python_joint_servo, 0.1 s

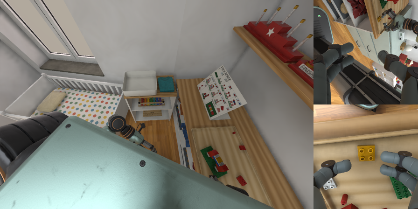R joints -42 21 109 17 -66 -15, 166 -326 39, 0 0 -100, 92 39 0, 42, tips 0 -30 129, 12 29 130, -12 29 131. L joints -38 15 139 59 -94 103, 192 94 272, -10 -72 -68, -3 -68 73, 39, tips 0 29 146, 12 -28 147, -12 -28 147. Torso joints 920. Base. Camera 114 27 868, 50 21 -84, 39 -92 0
right.servo_j([-0.739, 0.367, 1.908, 0.294, -1.147, -0.270])
right.gripper.move(0.042)
right.move_thumb(0.000, -0.030, 0.129)
right.move_index(0.012, 0.029, 0.130)
right.move_middle(-0.012, 0.029, 0.131)
left.servo_j([-0.662, 0.255, 2.426, 1.024, -1.644, 1.798])
left.gripper.move(0.039)
left.move_thumb(0.000, 0.029, 0.146)
left.move_index(0.012, -0.028, 0.147)
left.move_middle(-0.012, -0.028, 0.147)
torso.move(0.920)
base.move(0.000, 0.000, 0.000)

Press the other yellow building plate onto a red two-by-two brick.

right.servo_j([-0.728, 0.361, 1.888, 0.293, -1.141, -0.276])
left.move_index(0.012, -0.028, 0.146)
left.move_middle(-0.012, -0.028, 0.146)
